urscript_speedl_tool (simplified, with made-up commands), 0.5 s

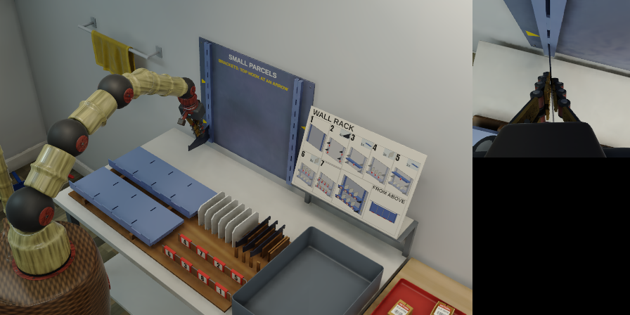R -141 1300 1901, 17 94 30, 90 -3 -43, 3. Camera 1425, 0 60 80, 100 -1 0

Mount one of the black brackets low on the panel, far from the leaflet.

speedl(in_tool([0.009, -0.039, 0.002, -0.13, -0.02, 0.47]), a=5)
rq_move(255)
